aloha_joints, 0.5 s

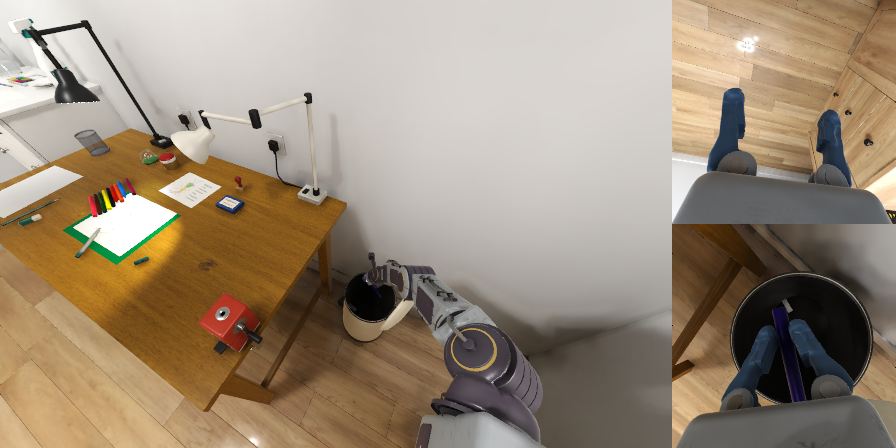R joints 41 47 44 32 -9 -3 154, 315 -557 452, 38 -24 -89, -53 -85 0, 11. L joints 156 28 50 108 68 -51 75, 347 178 975, 3 -5 -100, -100 -6 -3, 72. Torso joints 407. Base. Head -60 49. Camera 199 -68 1368, 33 -57 -75, -87 -50 0
[2.721, 0.485, 0.876, 1.881, 1.178, -0.898, 1.306, 1.00, 0.718, 0.813, 0.764, 0.558, -0.161, -0.049, 2.682, 0.16, 0.407, 0.000, 0.000, 0.000, -1.050, 0.851]

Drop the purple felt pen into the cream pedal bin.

[2.722, 0.485, 0.876, 1.880, 1.179, -0.899, 1.306, 1.00, 0.694, 0.804, 0.792, 0.535, -0.160, -0.056, 2.670, 0.00, 0.406, 0.000, 0.000, 0.000, -1.050, 0.851]
